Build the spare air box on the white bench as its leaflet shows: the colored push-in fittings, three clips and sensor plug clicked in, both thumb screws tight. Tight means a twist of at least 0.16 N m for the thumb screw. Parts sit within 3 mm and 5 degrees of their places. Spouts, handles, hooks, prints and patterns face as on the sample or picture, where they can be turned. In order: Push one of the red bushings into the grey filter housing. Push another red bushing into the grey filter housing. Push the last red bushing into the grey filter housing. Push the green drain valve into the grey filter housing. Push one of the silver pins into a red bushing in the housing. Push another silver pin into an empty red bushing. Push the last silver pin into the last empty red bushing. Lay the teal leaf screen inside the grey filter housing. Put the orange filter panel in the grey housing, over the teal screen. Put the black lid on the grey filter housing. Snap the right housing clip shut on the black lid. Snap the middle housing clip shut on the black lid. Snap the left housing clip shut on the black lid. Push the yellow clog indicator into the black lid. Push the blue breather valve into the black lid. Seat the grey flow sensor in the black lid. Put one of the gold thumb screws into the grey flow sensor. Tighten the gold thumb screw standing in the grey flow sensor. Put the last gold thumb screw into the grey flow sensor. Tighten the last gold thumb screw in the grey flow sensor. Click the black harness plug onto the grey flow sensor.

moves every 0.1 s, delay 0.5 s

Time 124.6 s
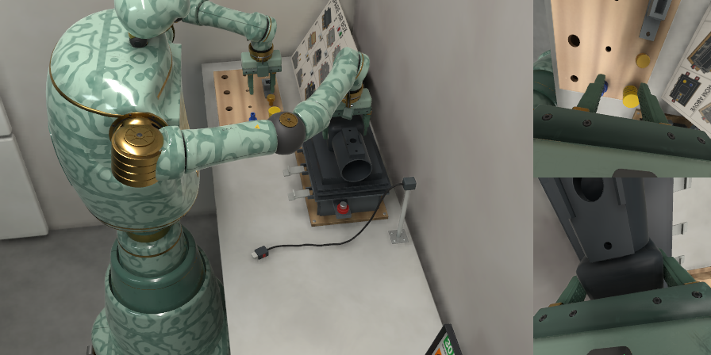C546 R544810578500600499401500487091e502753519 L489827646500600500599500512050e425775681

R499501500
hold
hold
hold
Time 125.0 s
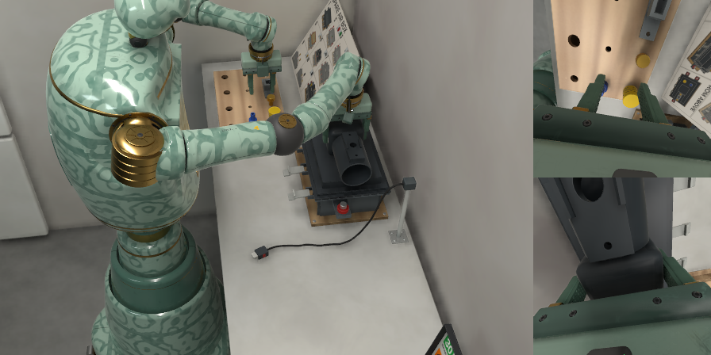C546 R544814578500600500401500487091e501755520 L489827646500600500599500512050e425775681

R499503499500500500519
hold
hold
hold
hold
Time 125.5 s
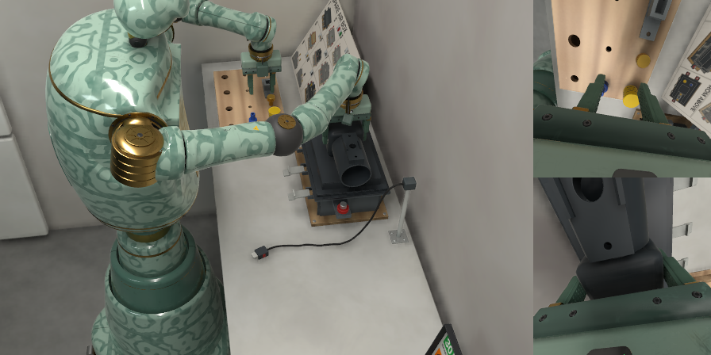C546 R544814578500600500401500488091e501755520 L489827646500600500599500512050e425775681

hold
R500496500 L500500494500500499460
R500491500 L501501487499500498460
R500483500 L503503476499501495460
R500477499 L505505465498501493489e505523486
R499471498 L507506453497501491500e507532480
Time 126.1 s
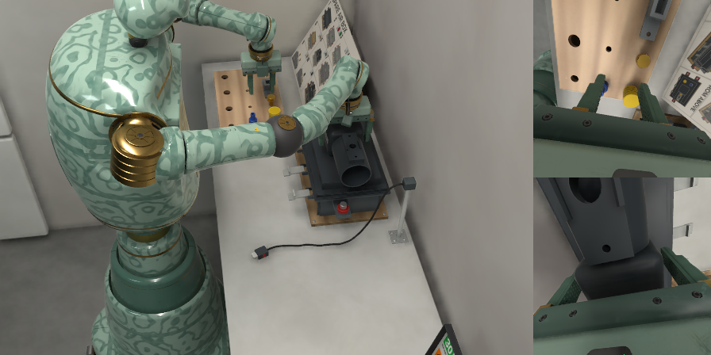C546 R543815578500600500401500488110e501756519 L489827646500600500599500512050e425775681

R499468497500501500500 L508507447497501490500e509535475
R497469490500503500500 L508507445497501489500e509536471
R494472480500506500460 L508507444497501488500e508536467
R491478467500509500460e513487456 L508507444497501489500e506535463
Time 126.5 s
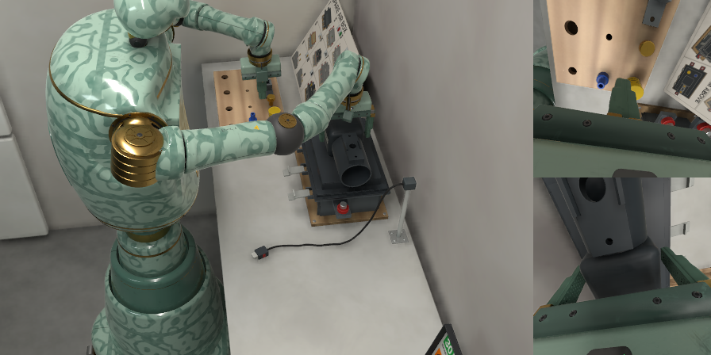C546 R544807578500600500401500488110e502753519 L491829635508600498599492511000e427781678

R488483457500512501460e512487446 L508506444497501489500e505533460
R485487450500515501466 L507506444497502489500e503530459
R484491448500515501500 L507507444497502489500
R484495448500515501500 L507507445497501489500
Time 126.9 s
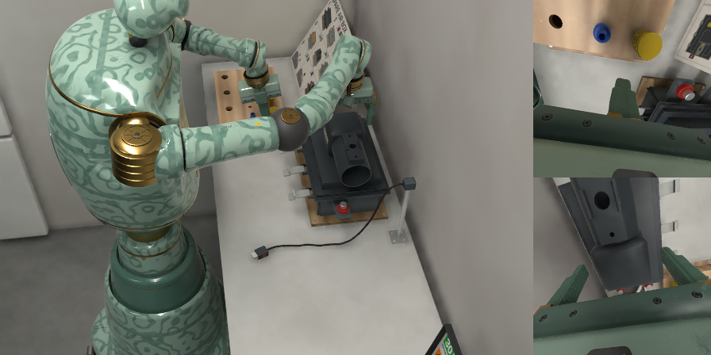C546 R542795572501600500400501494095e505747512 L494832612523597494597477510000e431796666

R484499448500516501500 L507506445497501489500
R485505448499516501500 L507506445497502489500
R484511448499516501500 L508507445497502488500
R484516448500516501500 L508507446497501489500
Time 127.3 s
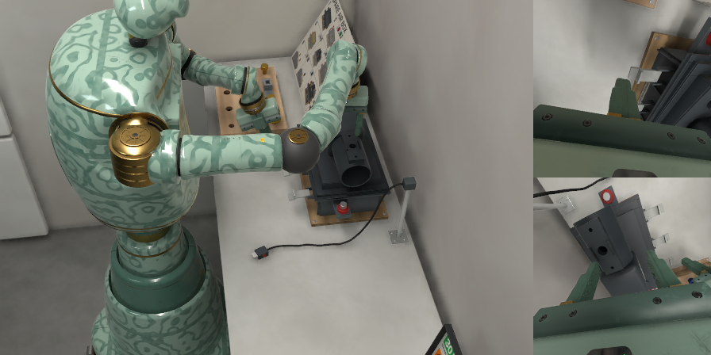C546 R535790552501600500401501514049e508742488 L497835588538592489592463509000e433809648

R485519449500515501500 L507508450497501490500
R485521449500515501500 L504512465498501493500
R485522449499516500500 L501515483499501496500
R484522449499516500500 L500511496
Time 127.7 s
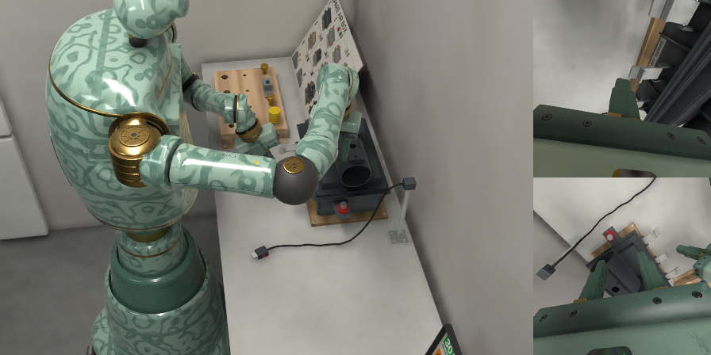C546 R530792533501600500406501533046e504740466 L500838568550585485587451510000e435815633

R485521450500515501500
R485521450500515501500 L500501501
R485520451499515500500
R486519455499514500500
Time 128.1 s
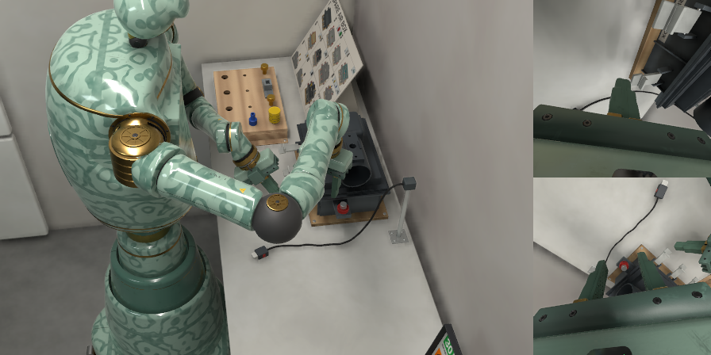C546 R522802509501600500417501556046e494744446 L502843552559579482581442510000e437817624

R488516462500512500500
R492511473500508500500
R495506483499505500500
R498503492
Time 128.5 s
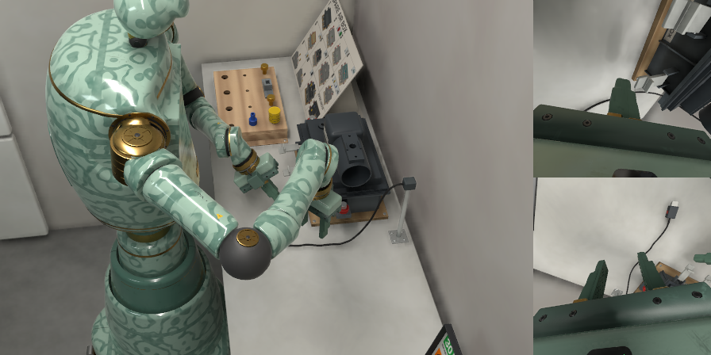C546 R516810489500600500431500573046e480747430 L502843552559579482581442510000e437816625

hold
hold
hold
hold
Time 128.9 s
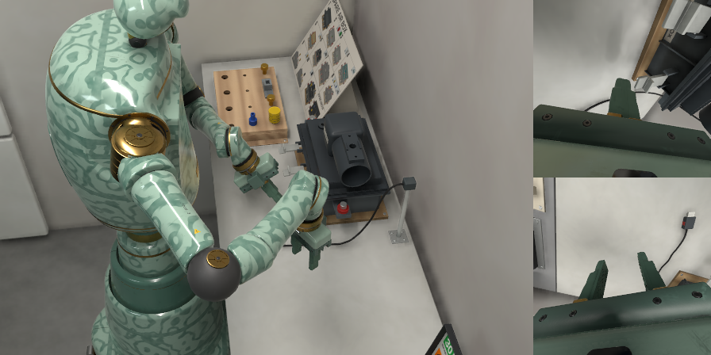C546 R513814479501600500439500579046e469748423 L502843552559579482581442510000e437816625

hold
R500500501
hold
R500500501
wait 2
L503502500
L506504501
L510504501
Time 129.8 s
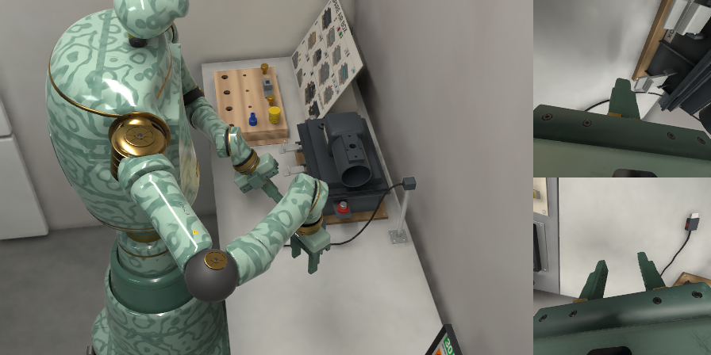C546 R513815479500600499439501580046e469748423 L502843552559579482581442510000e437816625

L511500501
L508490501
L506480501
L508474502
L513474502
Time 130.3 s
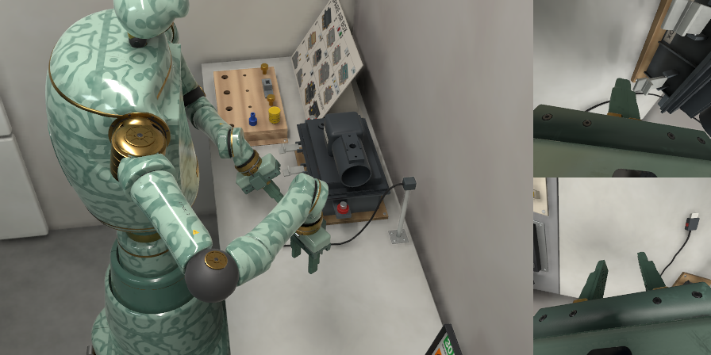C546 R513815479500600499439501580046e469748423 L504845553559579482581442510000e438816625

L518478503
L517482503
R499499500 L516487502
L515492502
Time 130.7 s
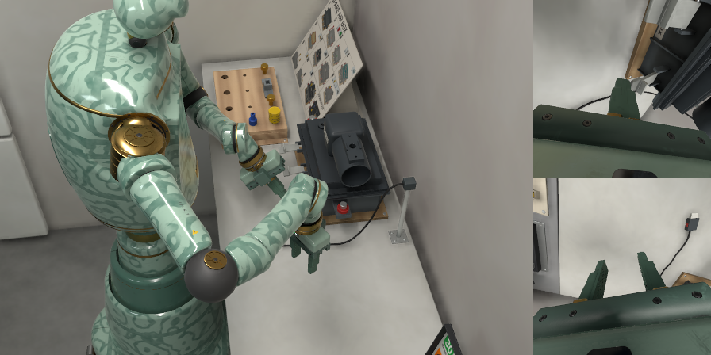C546 R512815479501600499439501580046e469748423 L506838553558579481581443510000e440816623

L514496502e513495502
L512499502e511496503
L512500502
R501500500 L511500502
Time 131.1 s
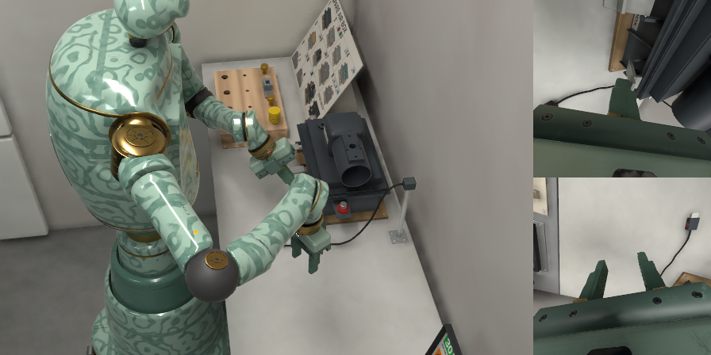C546 R513815479500600499439501580046e469748423 L514830554558579482581442510000e445815620

L510500502
hold
hold
L503502501
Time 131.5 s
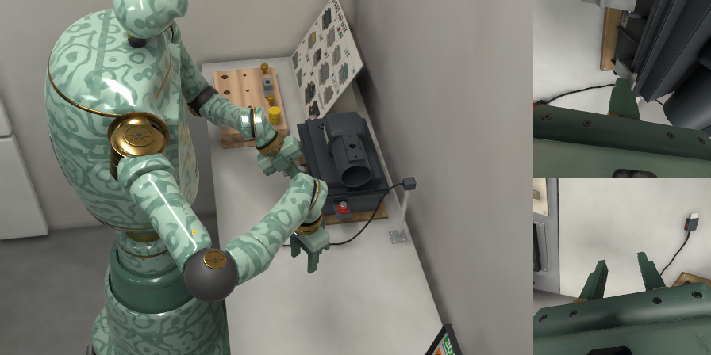C546 R512815479501600499439501580046e469749423 L517829554558579481582443510000e449814620

L496504500
L486510503
L478517507
L475524514
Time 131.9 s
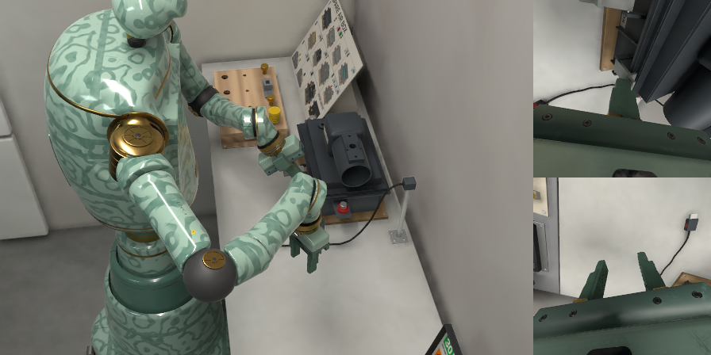C546 R512814479501600499439501580046e469748423 L517829554557580481582444510000e449814620

L477529521
L481529526
L485525527
L490515529
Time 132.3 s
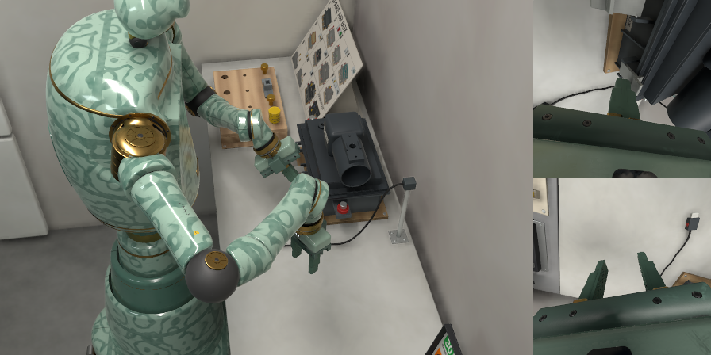C546 R513815479500600499439501580046e470748423 L513833555558579482581442510000e444815623

L495504529
L499492522
L502482513
L504475506
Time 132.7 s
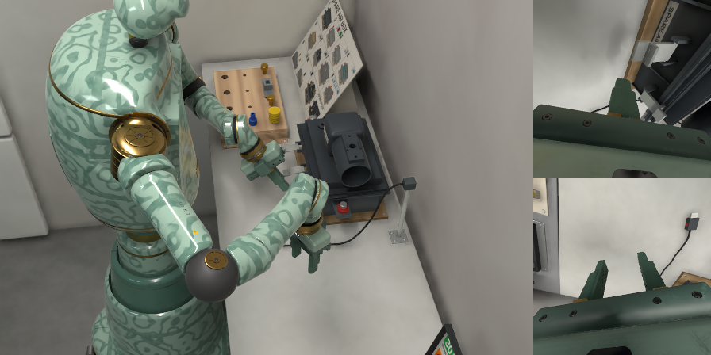C546 R513815479500600499439501580046e469748423 L504846567559579482581442510000e436814637

L510472505e513497500
L515475504
L518479503
L518484502
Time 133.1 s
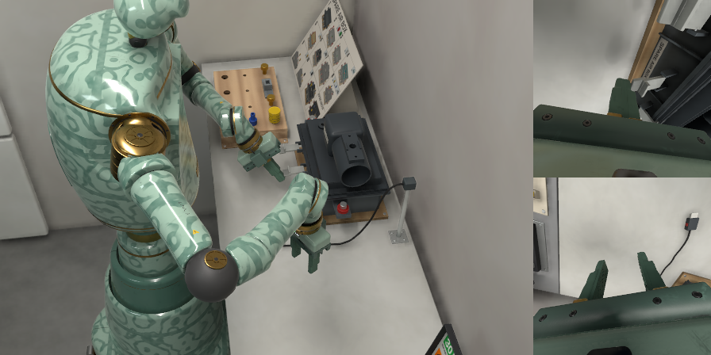C546 R513815479500600499439501580046e469748423 L503843574558579481581443510000e433810645

L518489501
L516494502
L514498502
L512499502
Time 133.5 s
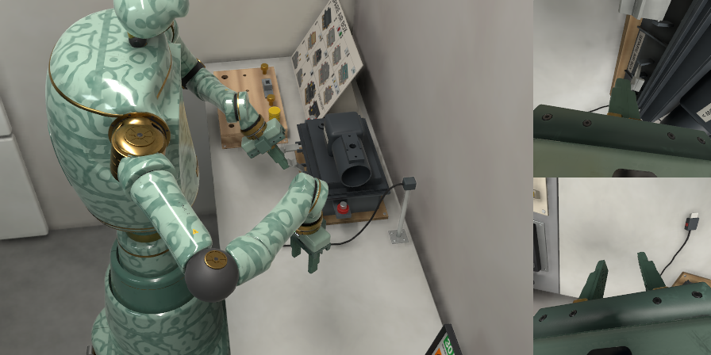C546 R513815479500600499439501580046e469748423 L509832576558579481581442510000e439809645

L511500502
hold
L510500502
hold
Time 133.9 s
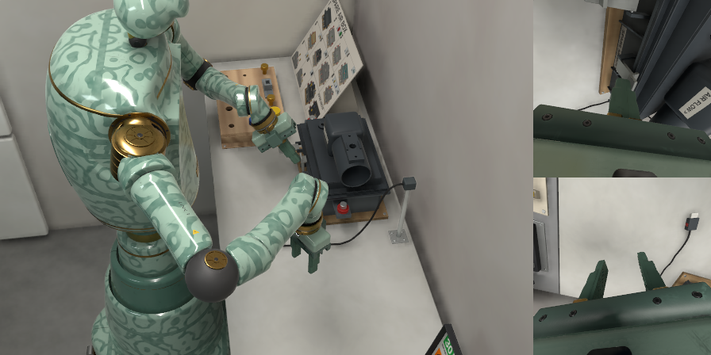C546 R513815479501600499439501580046e469748423 L514830576558579481581443510000e444808644

hold
L503501501
L496503501
L486509503
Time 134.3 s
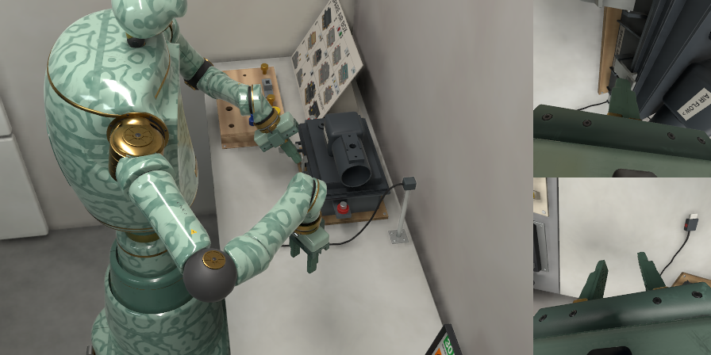C546 R512814479501600499439501580046e469748423 L514830576557580481582444510000e445808643

L477517507
L475524514
L478529521
L482530526
L485525528
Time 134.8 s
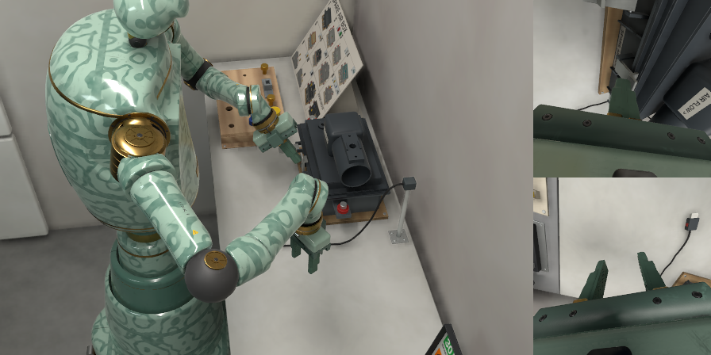C546 R513815479500600499440501580046e469748423 L512831577558579482581443510000e442809644

L489515529
L495504529
L499491522
L502481513
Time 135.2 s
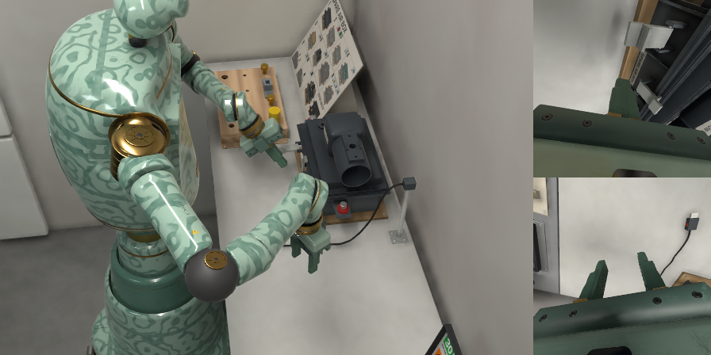C546 R513815479500600499439501580046e469748423 L503844586559579482581442510000e431805655

L504475505
L510473505501500499500
L515475504
L518478503
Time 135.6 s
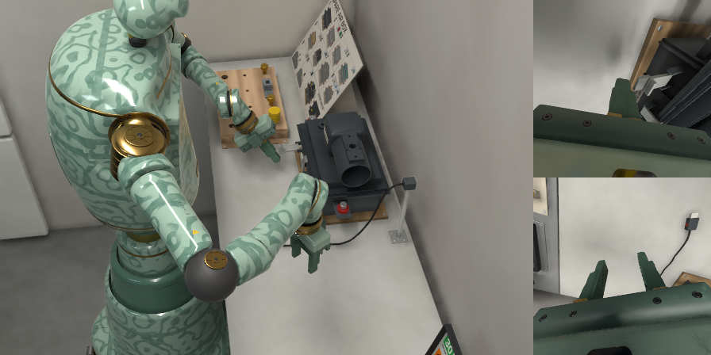C546 R513815479500600499439501580046e469748423 L501845596559579482581442510000e426797665

L518484502
L517489501
L516495502
L514498502
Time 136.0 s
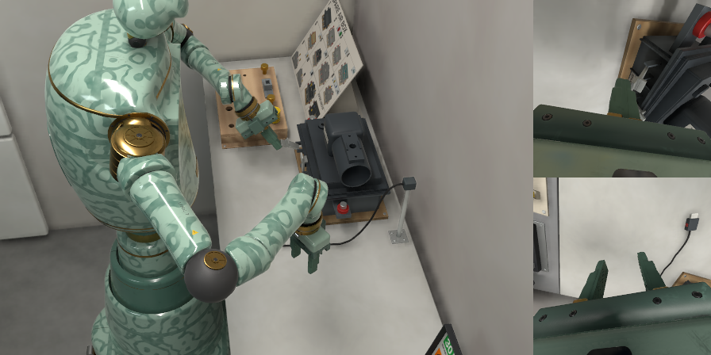C546 R513815479500600499439501580046e469748423 L504833598559579481581442510000e430794667

L512500502
L513500502
hold
hold
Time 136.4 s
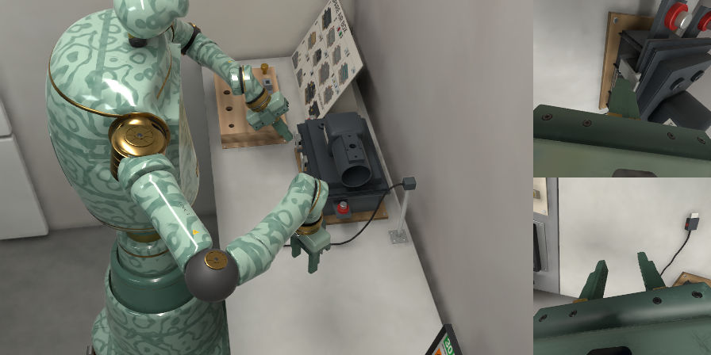C546 R513815479500600499439501580046e469748423 L510830598558579481581442510000e436794666

hold
L504499502
L497497503
L486495504
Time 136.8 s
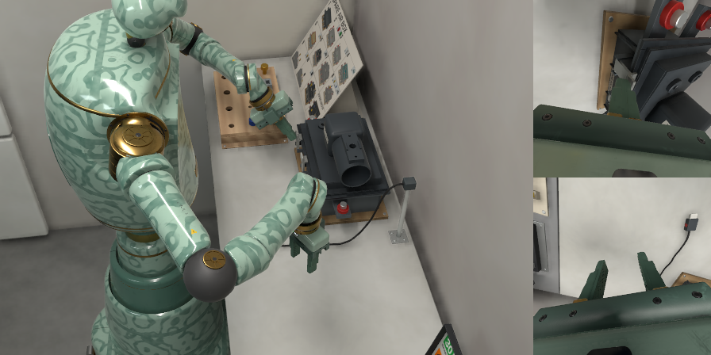C546 R512814479501600499439501580046e469748423 L512829598557580481582443510000e437794666

L477493506501499499500
L474495510501499504500
L480497516502499508540
L489499525503499513540
L494500532505498517540
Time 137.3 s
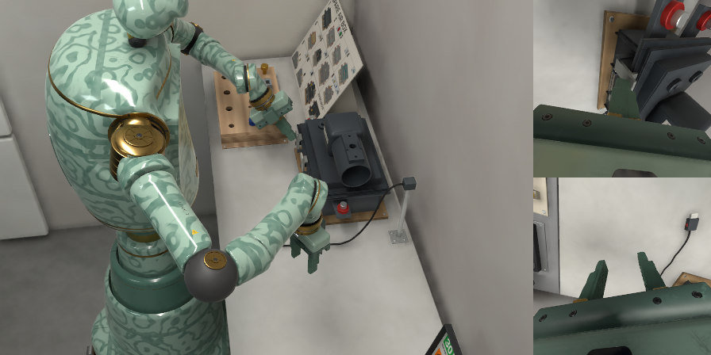C546 R513815479500600499440501580046e469748423 L511829599558580481582443510000e435793668

L496501535505498518500
L497500536505498519500
L497499536505498519500
L496499536505498520500
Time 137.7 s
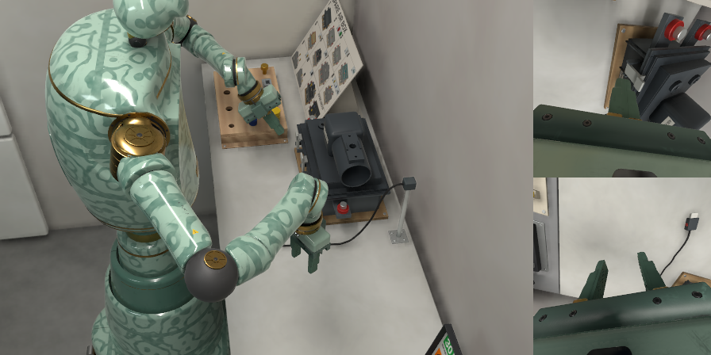C546 R513815479500600499439501580046e469748423 L501827604552584484585449510025e433786673

L495499536505498520500
L496500534505498518500
L497506523504498512500
L498512511502499506500
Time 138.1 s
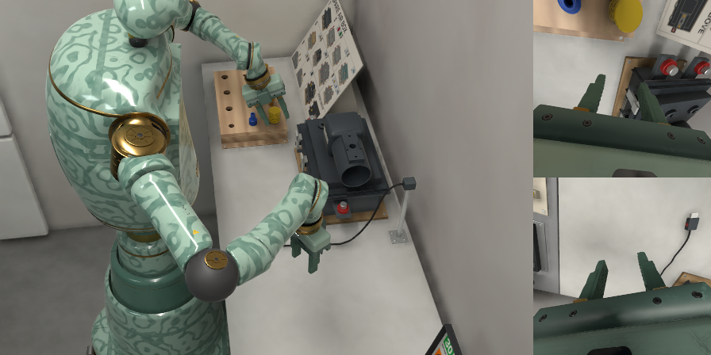C546 R513815479500600499439501580046e469748423 L500827621526596493596475510049e437777678

L499510503
L499504501500500501500
hold
hold
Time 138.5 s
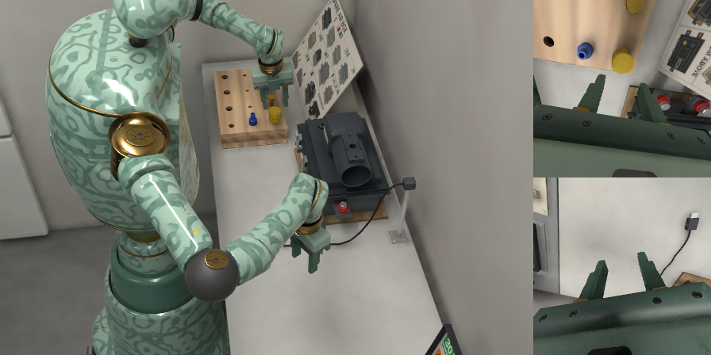C546 R513815479500600499439501580046e469748423 L499828634502600499599498512049e441772679

L500502499
L500506499
L499511500
L499514500
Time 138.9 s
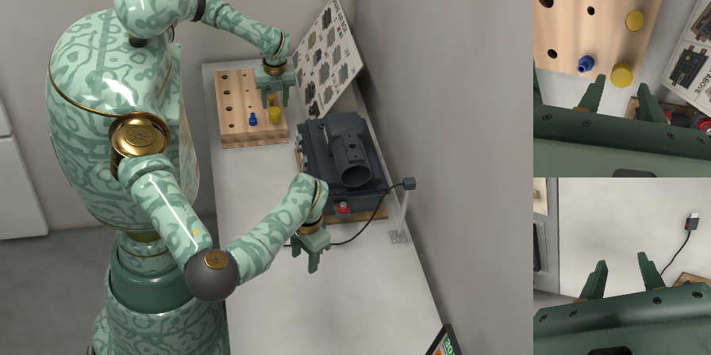C546 R513815479500600499439501580046e469748423 L499831635500600500599500512049e441773679

L499516500
L499516500501499500500
L500512500
L500507500
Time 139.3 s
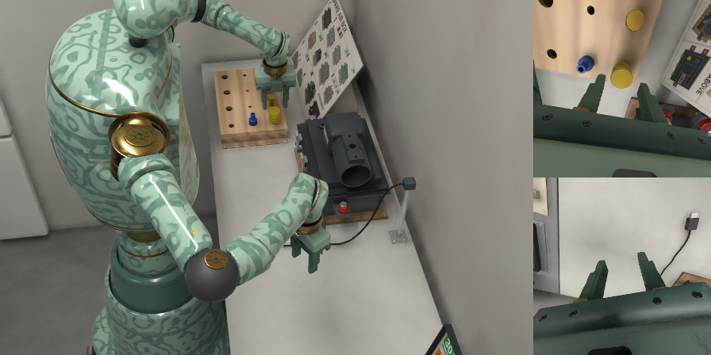C546 R513815479500600499439501580046e469748423 L499832635500600500599500512049e441775678

L499504500
L499501500
hold
L500499500500500500460
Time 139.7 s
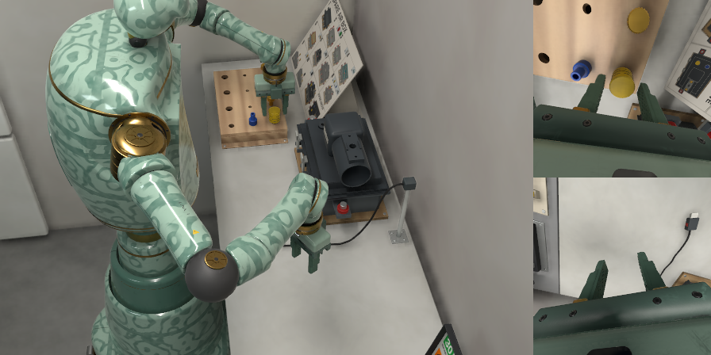C546 R513815479500600499439501580046e469748423 L498839635500600501599500513049e441778677

L500499500500500500460
L500500500500500500460
L500500500500500500490
L500500500500500500490
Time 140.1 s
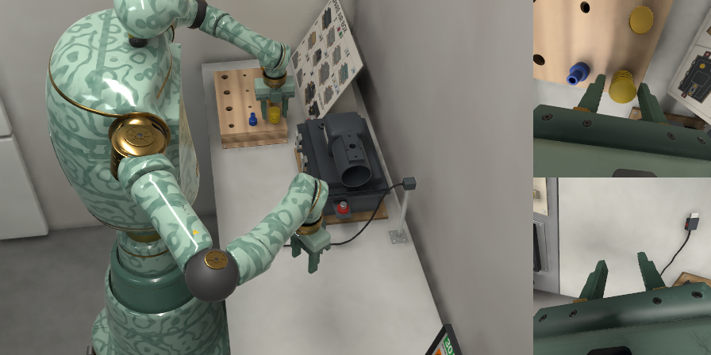C546 R513815479500600499439501580046e469748423 L498840635500600501599500513049e440778677

L500500500500500500490
hold
hold
hold
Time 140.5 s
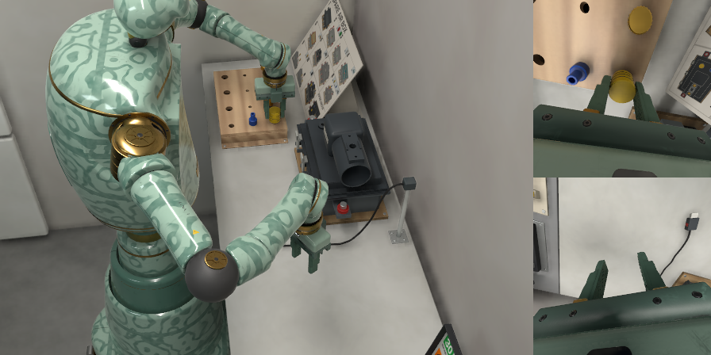C546 R513815479500600499439501580046e469748423 L498840635500600501599500513034e440778677

hold
L499495500
L500489500
L501480499
L503473497
L509467492
L516465485
L523464478
L528464473
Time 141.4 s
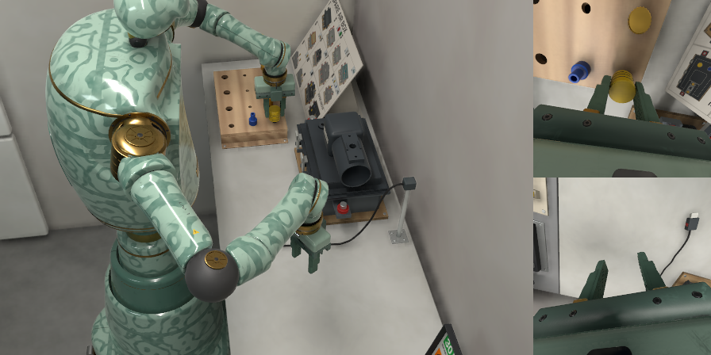C546 R513815479500600499439501580046e469748423 L498837635500600501599500513034e441776678

L530466471
L531468469
L533473468499501499500
L535479466e539494469
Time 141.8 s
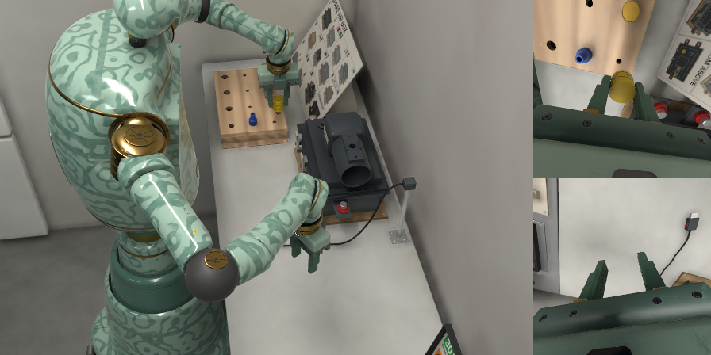C546 R513815479500600499439501580046e469748423 L503824630500600501599500513034e450773676

L536484465e538496465
L534488466e534496464
L524499477
L512508489
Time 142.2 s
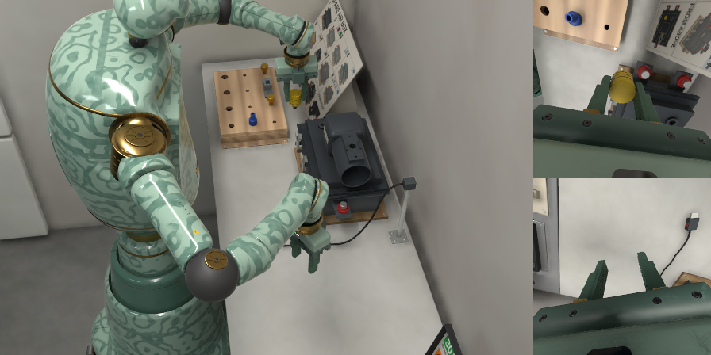C546 R513815479500600499439501580046e469748423 L516810618499600501599500513034e468769666

L502509497
hold
hold
hold
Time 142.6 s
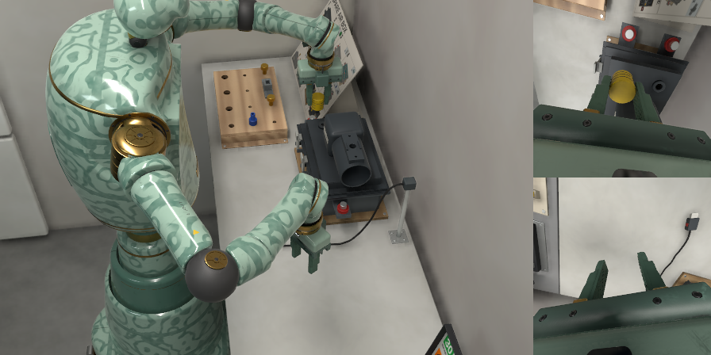C546 R513815479500600499439501580046e469748423 L530804604500600500599500512034e482767653

L499503500
L499506500
L499508500500500501500
L499510500
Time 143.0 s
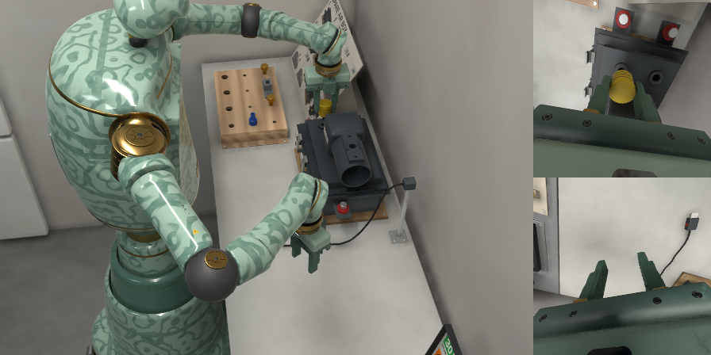C546 R513815479500600499439501580046e469748423 L532806602500600500599500512034e482769651

L499511500
L499510500
L499508500
L500505500
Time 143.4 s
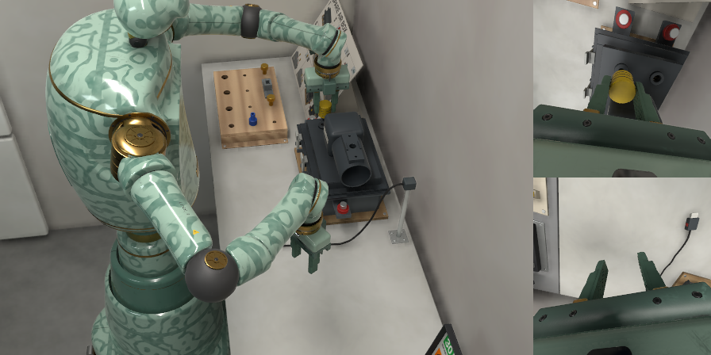C546 R513815479500600499439501580046e469748423 L532808602500600500599500512034e481770651

hold
hold
hold
L499504500
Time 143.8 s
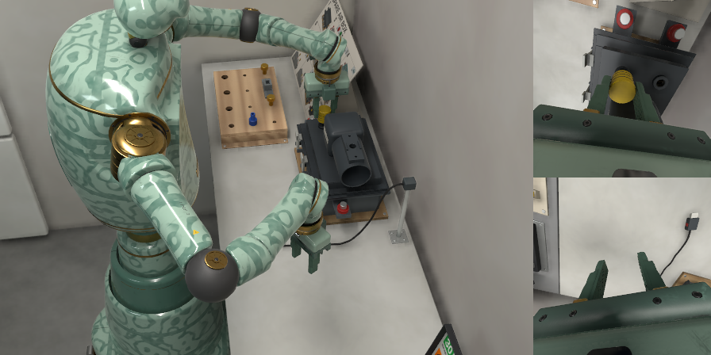C546 R513815479500600499439501580046e469748423 L532813602500600500599500512034e480773650

L499509500
L499513500
L499517500
L500518501500500501500
L500516501
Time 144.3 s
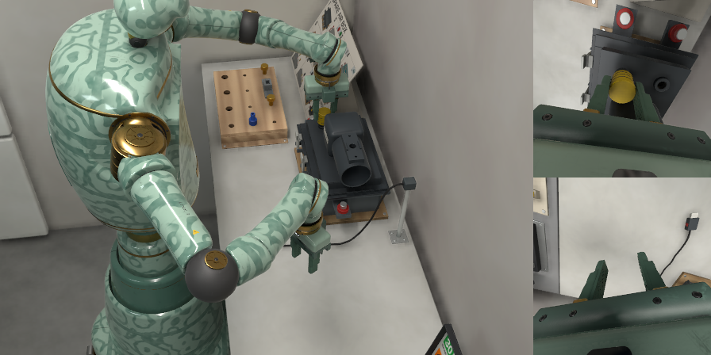C546 R513815479500600499439501580046e469748423 L532814602500600500599500512034e480774650

L500512501
L500508501
L500503501
L500499500
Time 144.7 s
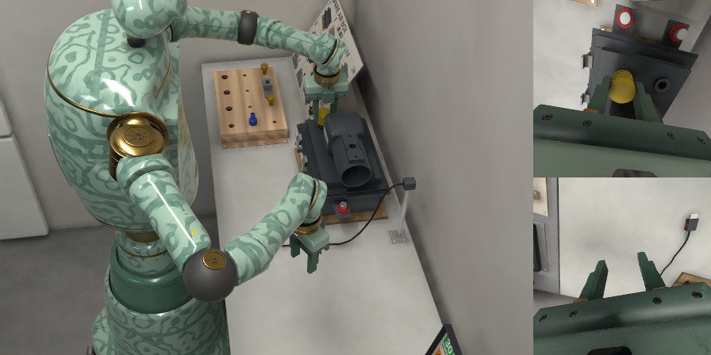C546 R512814479501600499439501580046e469748423 L531814602500600500599500512034e480774650

L500498500
hold
hold
L499498500500500501511
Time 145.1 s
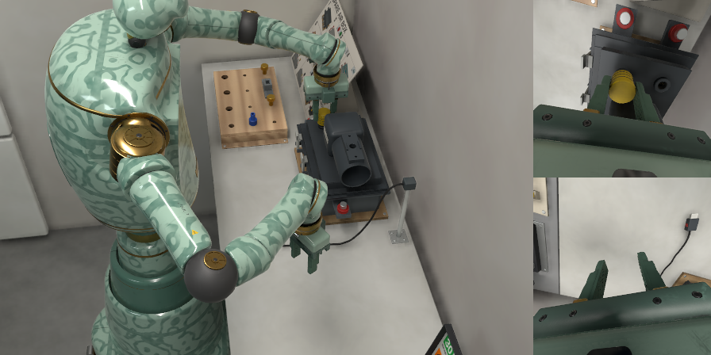C546 R513815479500600499439501580046e469749423 L532814602500600500599500512034e480774650

hold
hold
hold
hold
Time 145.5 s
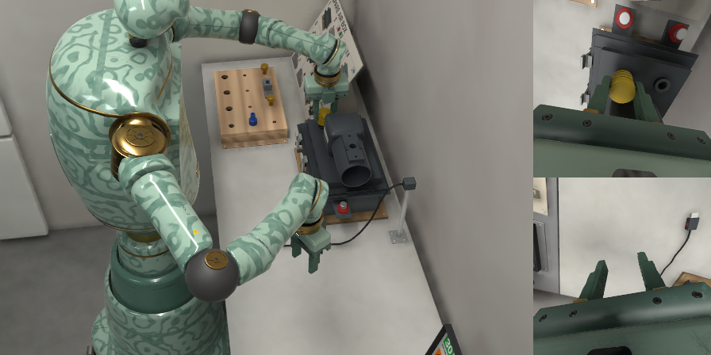C546 R513815479500600499439501580046e469748423 L532814602500600500599500512034e480774651

hold
L500495500
L500490500e502496500
L499481501e503491502
L497476502
L490477506
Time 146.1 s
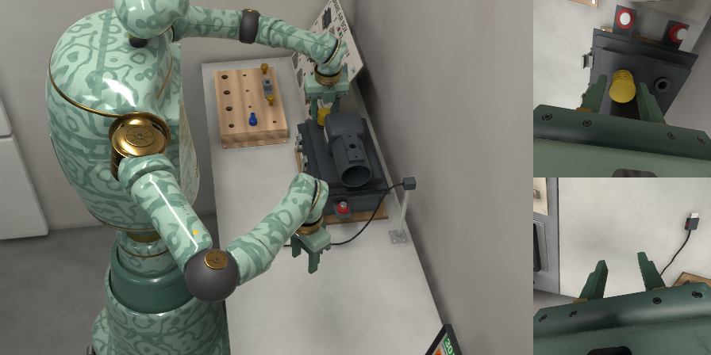C546 R513815479500600499439501580046e469748423 L532814602499600500599501512045e480773650

L481484511500500500495
L470495518
L460505524500500500500
L455512527
